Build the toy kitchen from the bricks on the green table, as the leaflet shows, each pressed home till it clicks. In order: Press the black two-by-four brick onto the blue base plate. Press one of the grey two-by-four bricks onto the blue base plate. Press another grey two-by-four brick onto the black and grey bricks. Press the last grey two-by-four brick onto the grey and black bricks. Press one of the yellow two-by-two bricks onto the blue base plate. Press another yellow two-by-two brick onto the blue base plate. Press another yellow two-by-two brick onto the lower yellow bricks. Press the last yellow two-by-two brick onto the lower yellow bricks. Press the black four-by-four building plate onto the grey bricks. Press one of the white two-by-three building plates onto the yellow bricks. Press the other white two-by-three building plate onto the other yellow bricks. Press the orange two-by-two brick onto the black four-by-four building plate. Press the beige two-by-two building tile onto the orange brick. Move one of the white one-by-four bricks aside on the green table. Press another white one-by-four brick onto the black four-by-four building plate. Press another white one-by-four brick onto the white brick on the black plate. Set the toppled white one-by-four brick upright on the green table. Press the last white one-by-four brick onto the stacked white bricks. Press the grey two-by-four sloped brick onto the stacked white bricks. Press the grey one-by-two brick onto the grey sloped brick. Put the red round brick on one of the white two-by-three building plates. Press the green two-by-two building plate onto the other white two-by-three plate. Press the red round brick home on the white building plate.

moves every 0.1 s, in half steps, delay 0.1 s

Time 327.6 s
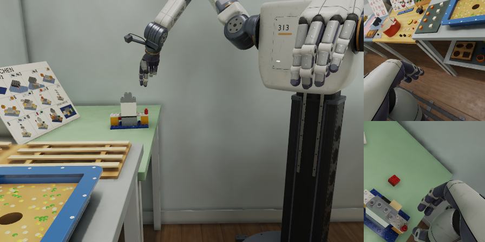C515 R465550589491599490473507596027t515526624i523567625m506568625r490541566l478539560e527444602 L556516377500600500563500577096t515512623i521394624m504394625r487393622l472396602e640514390

B500500510
B500500527
B500500545
B500500557
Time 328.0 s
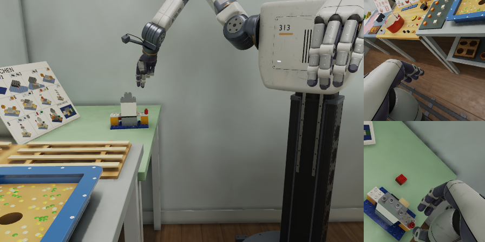C515 R461551578492599489466507594027t515526624i523567625m506568625r490541566l478539560e522444596 L567516374500600500558500582096t515512623i521394624m504394625r487393622l472396602e650514392

B501500562
B501500558
B500500548
B500500532
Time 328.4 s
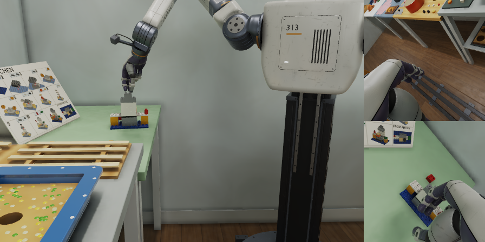C515 R453550549494599489449507586027t515526624i523567625m506568625r490541566l478539560e510444579 L595516367500600500542500591096t515512623i521394624m504394625r487393622l472396602e671514400

B500500515
hold
hold
hold
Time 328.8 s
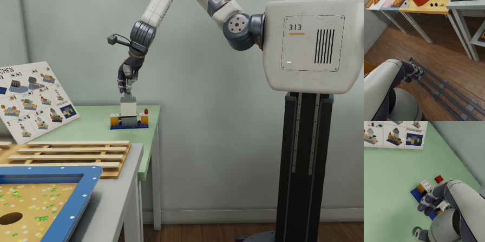C515 R453551547494599488448507585027t515526624i523567625m506568625r490541566l478539560e509444576 L597516367500600500541500591096t515512623i521394624m504394625r487393622l472396602e675514402

hold
hold
Rt500499500i500502501m500499500
Rt499491502i499511503m499491494
